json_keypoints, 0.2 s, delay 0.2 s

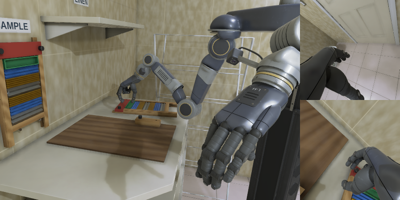R 329 -574 95, 0 0 -100, 79 -62 0, 36, tips 14 21 125, 24 72 126, 6 72 125, -10 40 66, -22 39 59. L 522 218 221, 0 0 -100, -100 0 0, 96, tips 15 12 123, 21 -106 124, 4 -106 125, -13 -107 122, -28 -104 102. Base. Camera 817 430 426, -51 -81 -28, -85 52 4
{"right": {"points": [328.9, -573.3, 214.5, 307.5, -556.5, 94.4, 351.2, -590.9, 94.7], "thumb": [14.4, 21.4, 124.7], "index": [24.2, 72.0, 125.5], "middle": [6.5, 71.9, 124.8], "ring": [-9.6, 40.5, 65.8], "little": [-21.5, 39.3, 59.1]}, "left": {"points": [522.1, 217.7, 340.9, 463.8, 217.7, 221.0, 579.8, 217.7, 220.7], "thumb": [15.1, 12.0, 123.1], "index": [21.1, -105.7, 124.2], "middle": [4.0, -106.2, 125.3], "ring": [-12.5, -106.9, 121.5], "little": [-28.1, -104.4, 102.2]}, "base": [0.0, 0.0, 0.000]}

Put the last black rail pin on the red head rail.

{"right": {"points": [321.6, -486.9, 211.2, 300.0, -469.4, 91.3, 343.5, -503.5, 91.2], "thumb": [14.6, 21.4, 124.9], "index": [24.2, 72.1, 125.5], "middle": [6.5, 72.0, 124.8], "ring": [-9.6, 40.5, 66.0], "little": [-21.1, 39.4, 58.4]}, "left": {"points": [522.0, 217.8, 340.9, 463.8, 217.7, 221.0, 579.8, 217.7, 220.8]}, "base": [0.1, -0.1, 0.000]}
